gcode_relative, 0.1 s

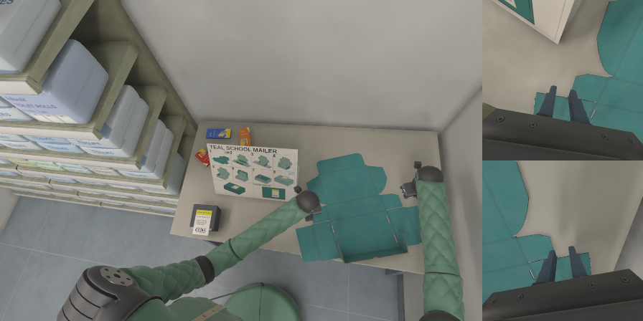R 890 -347 57, 1 -1 -100, 63 -77 2, 24. L 610 -3 57, -1 1 -100, 64 -77 -1, 24. Base. Camera 324 -118 1325, 27 36 -89, 50 -84 -19

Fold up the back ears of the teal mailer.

T1 G91 G1 X-1.9 Y0.9 Z-14.3 A0.0 B0.0 C0.0 S0.3
T2 G91 G1 X0.2 Y-1.2 Z-14.0 A0.0 B0.0 C0.0 S0.3
